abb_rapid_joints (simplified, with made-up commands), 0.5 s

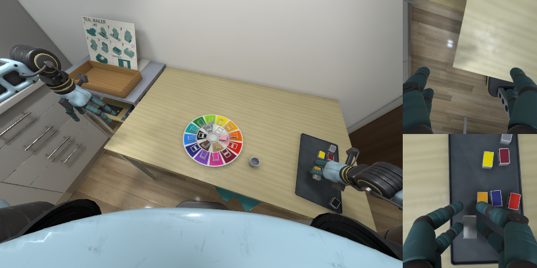R joints 73 119 -109 135 -135 44 -31, 301 -465 77, 39 -17 -91, -41 -91 0, 17, tips 19 -17 131, 19 17 131, -19 18 132, -19 -18 132. L joints 107 81 -108 98 -88 88 -73, 439 443 195, 0 0 -100, 0 -100 0, 112, tips 19 66 131, 19 -66 131, -19 -66 131, -19 66 131. Torso joints 679. Base. Camera 119 4 611, 53 3 -85, 5 -100 0
T_ROB_R: MoveAbsJ [72.8,118.8,-109.4,134.6,-134.7,44.2,-30.7], v10, fine, tool0;
T_ROB_R: g_MoveTo 17.4;
T_ROB_R: Set_thumb [18.6,-16.8,131.0];
T_ROB_R: Set_index [18.6,16.8,130.6];
T_ROB_R: Set_middle [-18.6,18.1,131.9];
T_ROB_R: Set_ring [-18.6,-18.3,131.6];
T_ROB_L: MoveAbsJ [106.8,81.0,-108.2,98.0,-87.7,88.1,-73.5], v10, fine, tool0;
T_ROB_L: g_MoveTo 111.7;
T_ROB_L: Set_thumb [18.6,66.1,131.0];
T_ROB_L: Set_index [18.6,-66.1,131.0];
T_ROB_L: Set_middle [-18.6,-66.1,131.0];
T_ROB_L: Set_ring [-18.6,66.1,131.0];
Set_torso [678.6];
Set_base [0.0,0.0,0.0];

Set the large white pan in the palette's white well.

T_ROB_R: MoveAbsJ [77.1,93.2,-106.8,139.1,-139.3,67.2,-3.0], v300, fine, tool0;
T_ROB_R: g_MoveTo 17.8;
T_ROB_R: Set_thumb [18.6,-17.0,131.1];
T_ROB_R: Set_index [18.6,17.1,130.7];
T_ROB_R: Set_middle [-18.6,15.6,131.4];
T_ROB_R: Set_ring [-18.6,-14.3,130.9];
T_ROB_L: MoveAbsJ [106.8,81.1,-108.2,98.1,-87.7,88.1,-73.5], v10, fine, tool0;
Set_base [0.0,-0.1,0.0];
